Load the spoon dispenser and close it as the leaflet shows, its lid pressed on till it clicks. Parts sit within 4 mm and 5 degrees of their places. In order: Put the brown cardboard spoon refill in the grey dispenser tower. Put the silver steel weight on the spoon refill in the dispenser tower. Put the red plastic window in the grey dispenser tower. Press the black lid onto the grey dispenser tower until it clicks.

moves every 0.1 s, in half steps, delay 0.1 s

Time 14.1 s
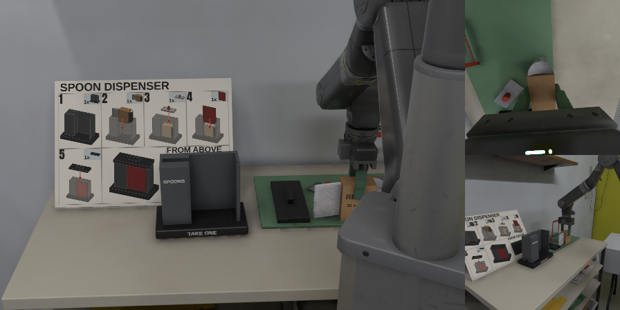C525 R567663539500600500504500400045e559541471

R501498498500500500490
R500498497500500500490
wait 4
R501474498
R501452498
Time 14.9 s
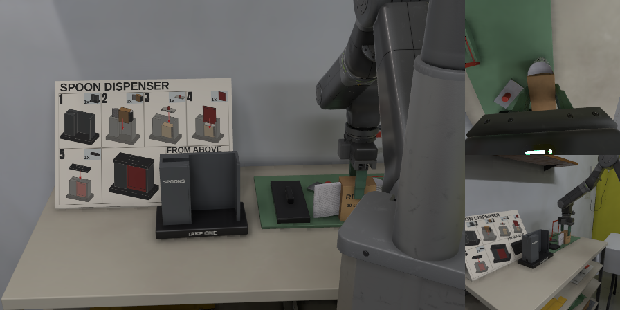C525 R567663539500600500504500400045e559541471

R501450496
R500460497
R500478500
R501492498
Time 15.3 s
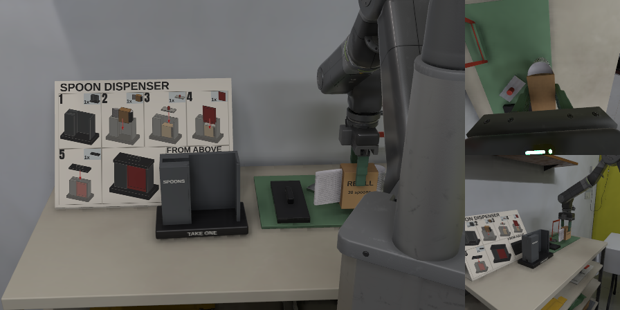C525 R567654539500600500504500400045e559538467

hold
hold
R498474496
R493448496
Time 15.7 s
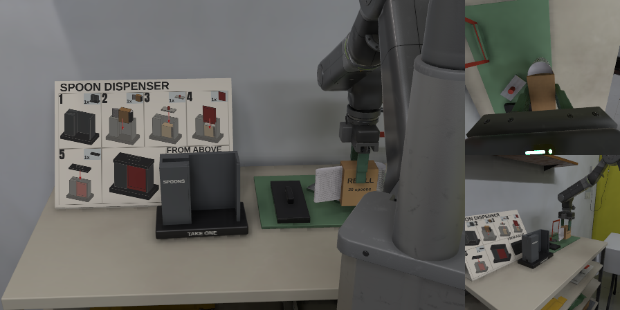C525 R567653539500600499504499400045e559537466

R479424497
R463414497
R443416496500498500500
R427426496
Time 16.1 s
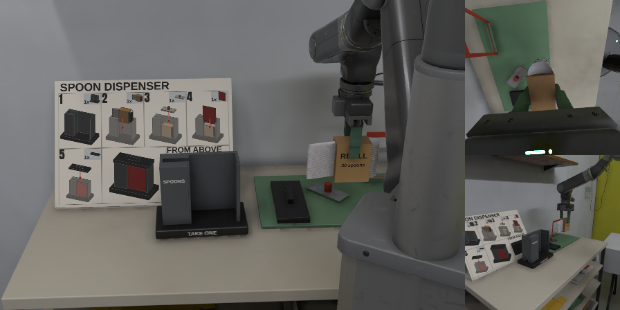C525 R561636539500600500504500400045e558532459

R416438494
R410450494
R405456495502498501500
R403462493
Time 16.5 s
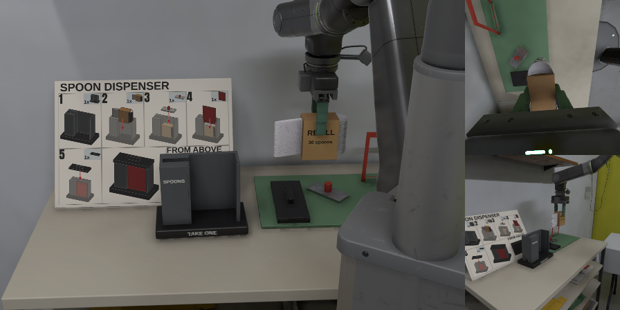C525 R542623538500600500505500400045e552530453

R402468492
R400472491499498502500
R399476492
R399480492
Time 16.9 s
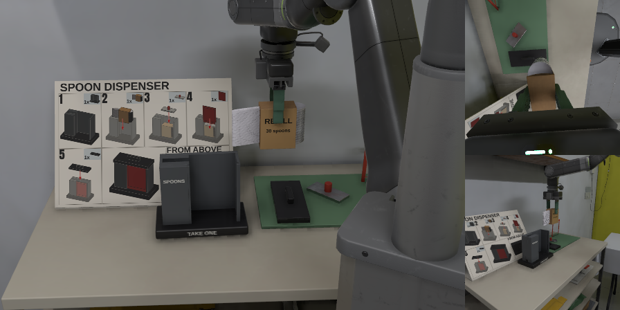C525 R519617537500600500507500400045e544530451

R397486491502498501500
R398490489
R406502490
R416516491
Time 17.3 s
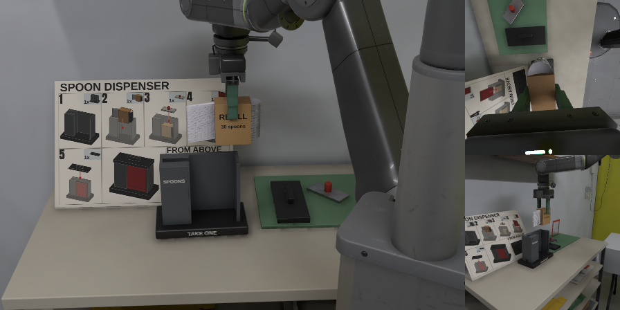C525 R496614535500600500508500400045e534534452

R446524493
R477522496
R496512499
hold
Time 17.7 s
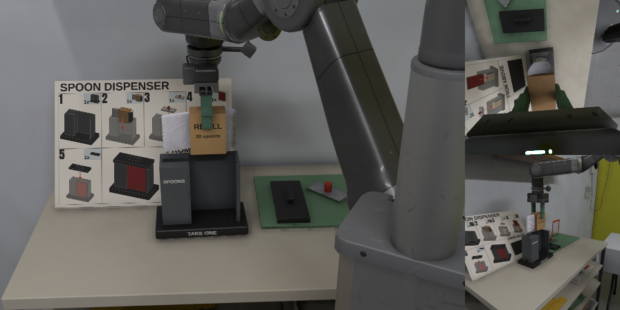C525 R486620534500600500508500400045e527538454

R501498498
hold
R503500497
R502508494500498500500
R504518493
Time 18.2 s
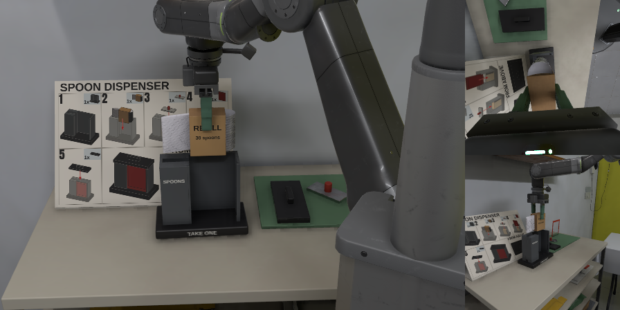C525 R486620534499600500508500400045e527538454

R502524494
R501524498
R501514498
hold
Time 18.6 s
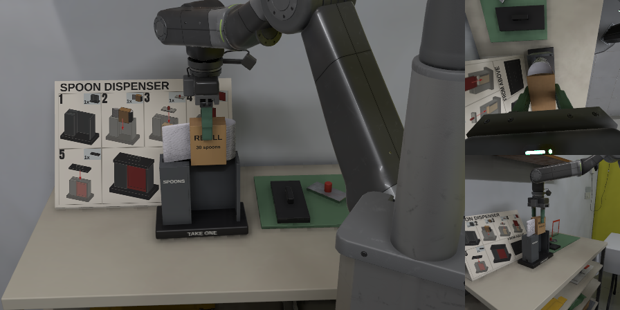C525 R486626534500600500509500400045e526538454

hold
R501514498
R500528500
R499532504
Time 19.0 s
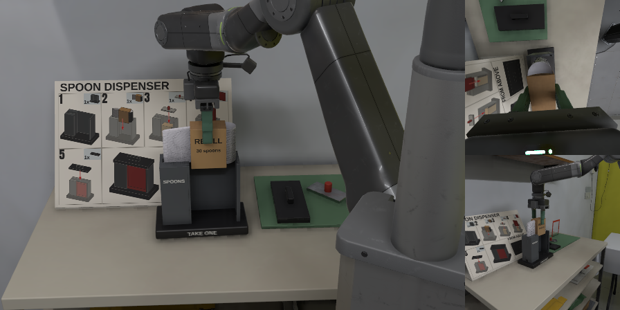C525 R486628534500600500509500400045e526539455

R499528507
R501526511
R501526511
R502522510
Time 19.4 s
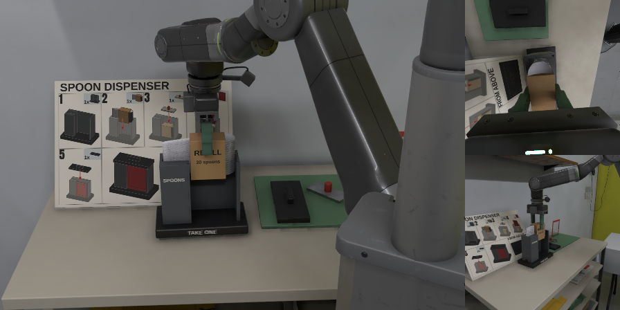C525 R485634535500600499509499400045e524542458

R502514507503502500514
R502506504503502500512
hold
hold
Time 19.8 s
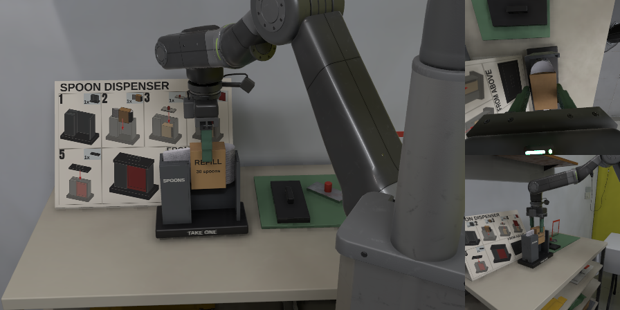C525 R485638536500600499509499400059e523544459

R503498500503500500500
R503502500
R502506501
R502512501
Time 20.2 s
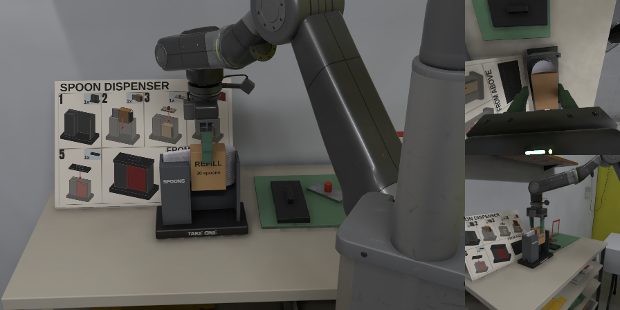C525 R485639536500600499509499400057e523543459

R503512500
R503506500
hold
hold
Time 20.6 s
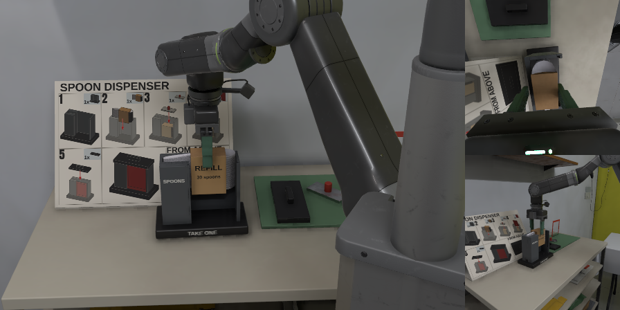C525 R485641536500600500509500400057e522544460

R502518501
R502540501
R502552501
R503552500
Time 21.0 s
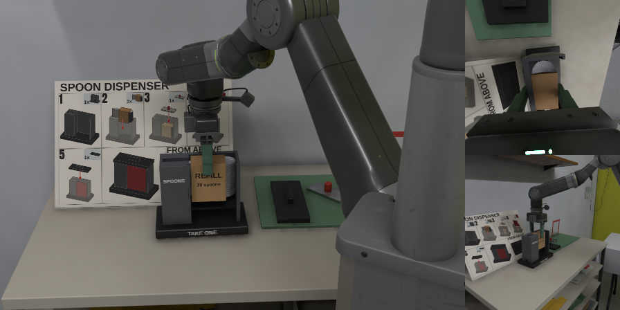C525 R485647536500600500509500400057e522546461

R503544500
R502534501
R502526501
R502520501500500500511
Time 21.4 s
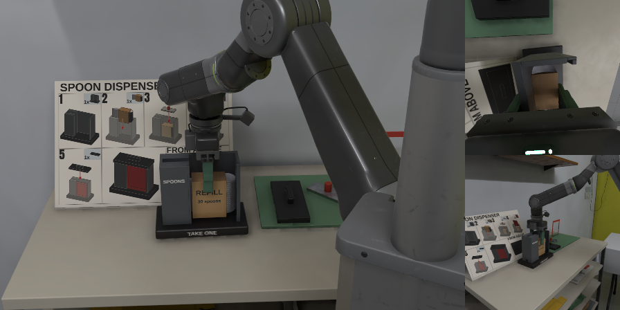C525 R485657536500600500509500400057e519549464

R502510501
hold
hold
hold
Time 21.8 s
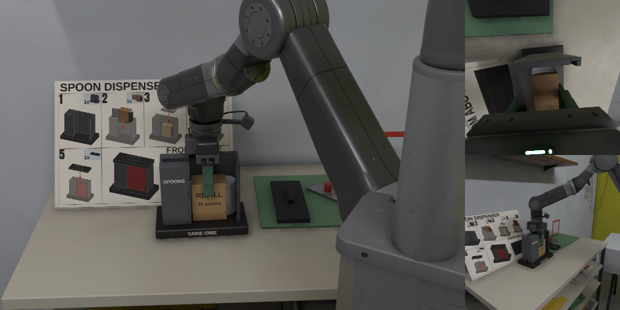C525 R485658536500600499509499400065e519550465

hold
R503498497
hold
hold
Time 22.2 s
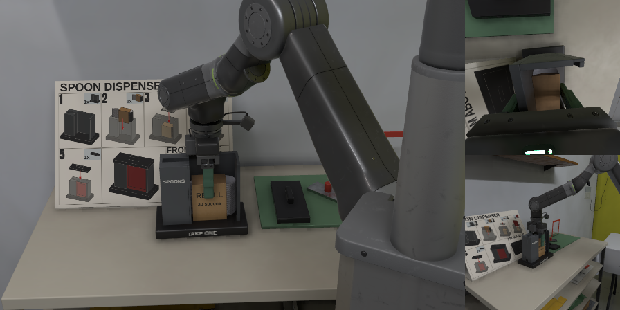C525 R486659536500600499509499400068e519551465

hold
R501474498
R501446498
R501420498
R501406498500500500468
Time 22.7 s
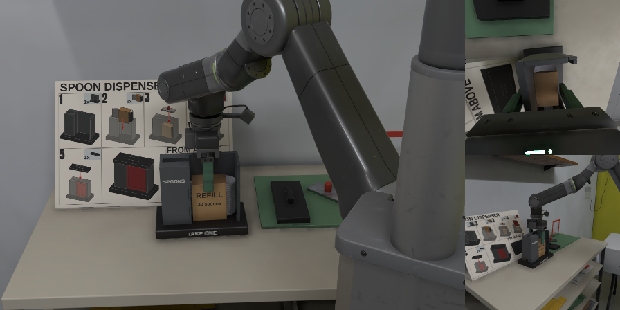C525 R486653536500600500509500400068e520548463

R510406501500498500500
R523420507500492500500
R552452519500484500500
R577484530500478500500
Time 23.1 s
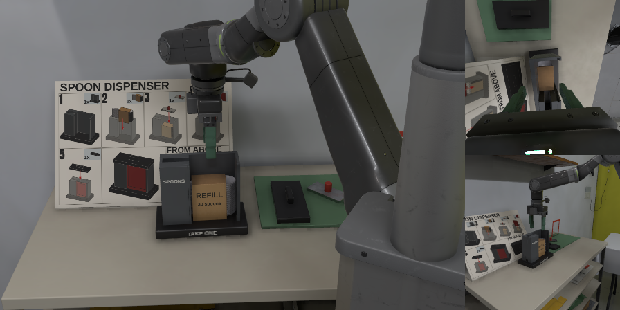C525 R487636536500600500510500401068e525542458

R589510534500476500500
R593526535500474500500
R593536535500472500500
R591540536501472498500
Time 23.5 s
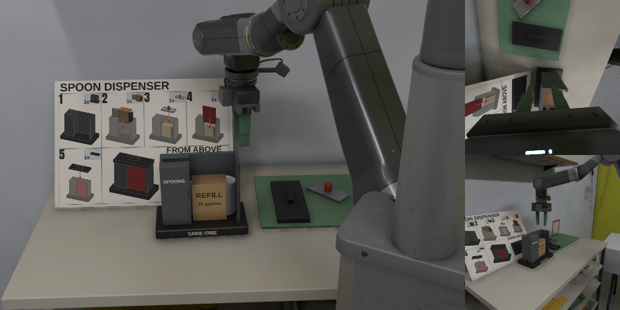C525 R506635544500600500530500404036e533541462

R589544534501474498500
R589546532500474500500
R589550532500472500500
R586550532501472498500
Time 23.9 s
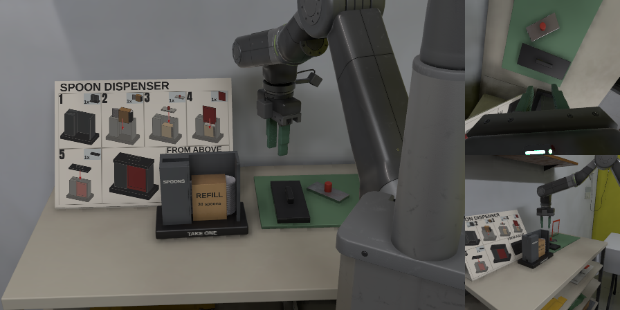C525 R526645552500600499549500413036e540545471

R583552532503474500500
R582552531502474501500
R579554528500478500500
R569552525501484498500
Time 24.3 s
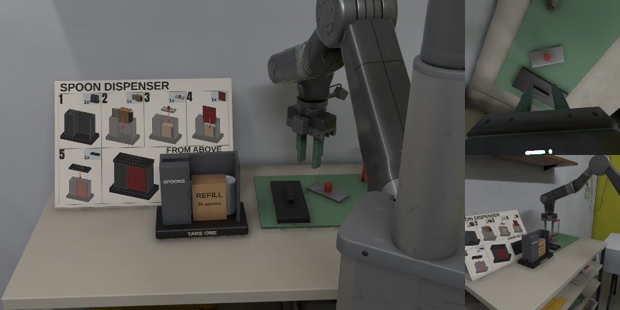C525 R545657560499600500566500425036e548552480

R547540516501490498500
R526526507
R511512502
hold
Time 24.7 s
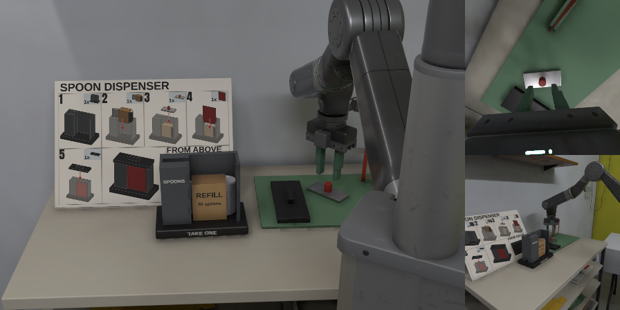C525 R556666564500600500572500431036e553558486

hold
hold
R500518497
R498536499
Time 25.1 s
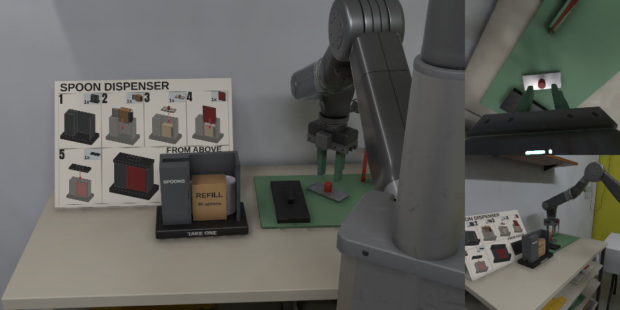C525 R557667565500600500572500431036e553558486

R498538499
R500526497
R501514496
hold
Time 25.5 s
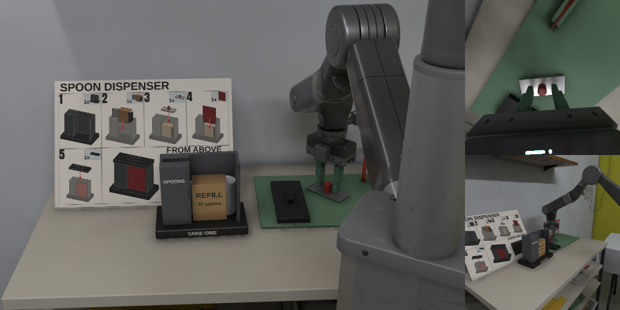C525 R556675565500600500572500431036e552562489

R501498498
R501498498500500500464
hold
hold
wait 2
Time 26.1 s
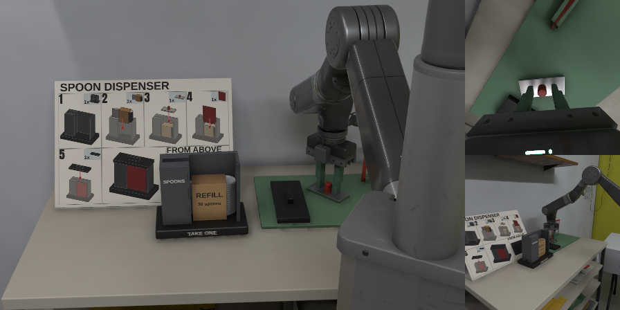C525 R556675565500600500572500431036e552563489

hold
hold
hold
R500474497
R500452497
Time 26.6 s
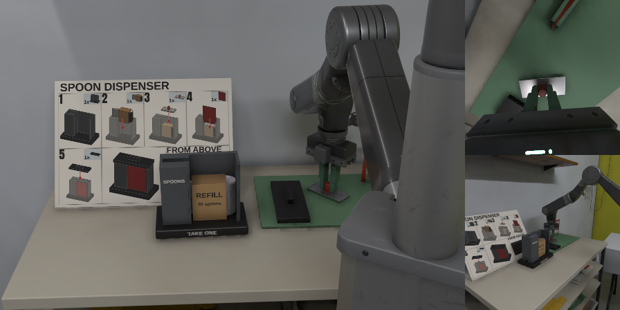C525 R556675565500600499572499431017e552563489

R500446497
R501458498
R501476498
hold
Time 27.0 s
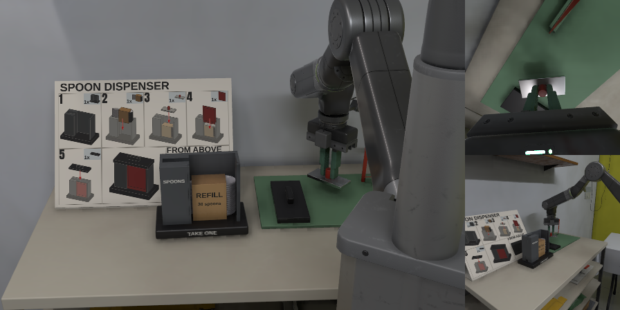C525 R556665565500600500572500431017e553558486

hold
hold
R491476492
R478452486502498501500
R459434478502490501500
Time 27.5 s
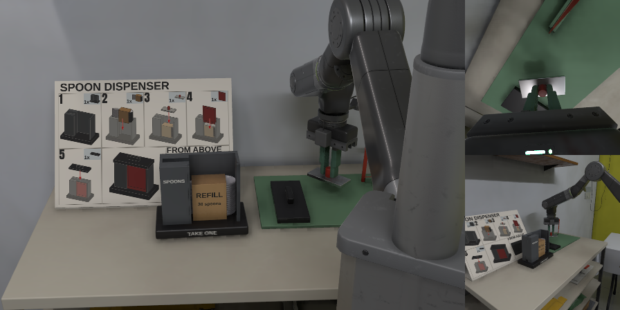C525 R556664564500600500572500431017e553557485

R443426472500480500500
R432424468500472500500
R429428466500466500500
R426434463500464500500
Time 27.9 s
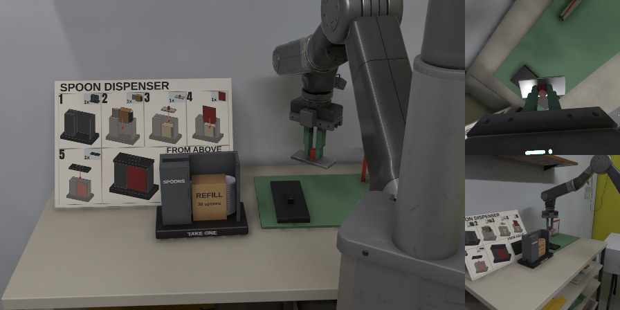C525 R544649559500600500581500442017e548548476

R423438463500466500500
R419444462500466500500
R416450460499464502500
R413456457499464502500
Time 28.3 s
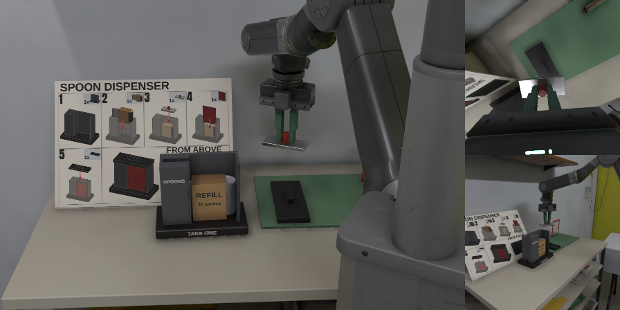C525 R526636551500600500594500466017e541541466

R410464457500466500500
R409474456500466500500
R409486456500466500500
R412500459500470500500
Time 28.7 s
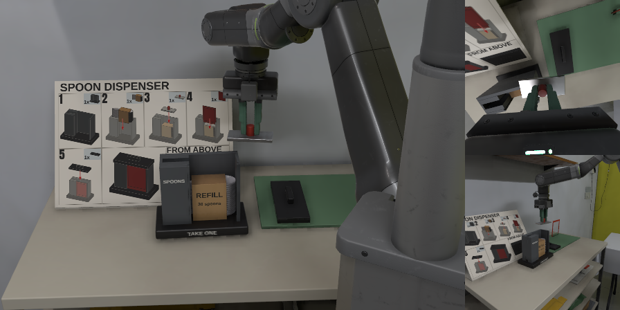C525 R506628542500600500600500492017e534538459

R422514462500478500500
R448520474
R476520488500496503500
R494512495
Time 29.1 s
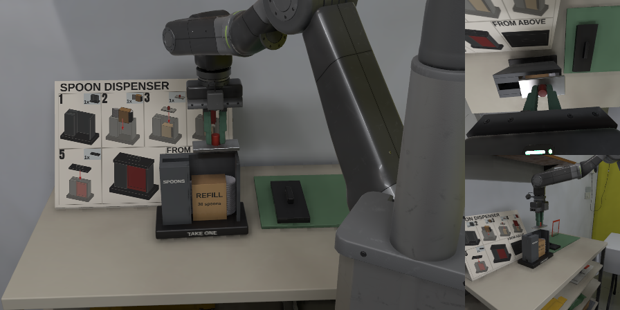C525 R489631534501600500600499509017e526539456

R500502497500500500500
hold
hold
R503508497
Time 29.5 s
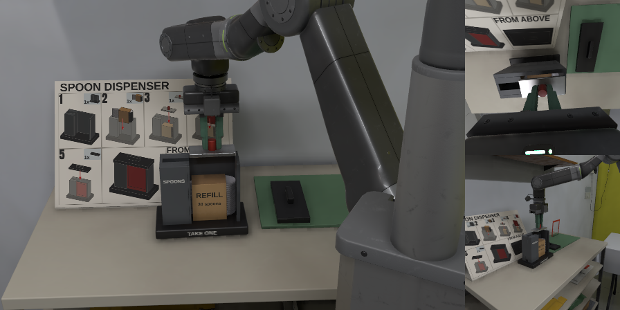C525 R488633534500600500600500510017e526540456

R503518497
R503522497
R503520497
R501510498
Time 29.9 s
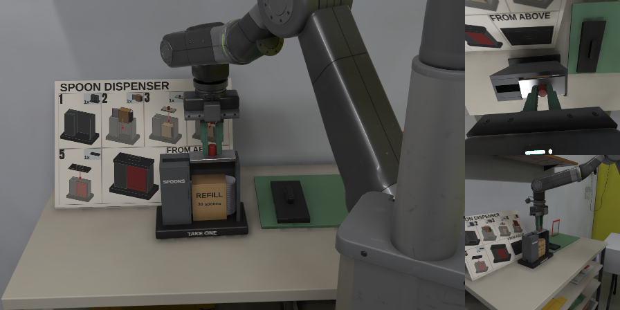C525 R488637534500600500600500510017e525541457

hold
hold
hold
R501514498500502500500
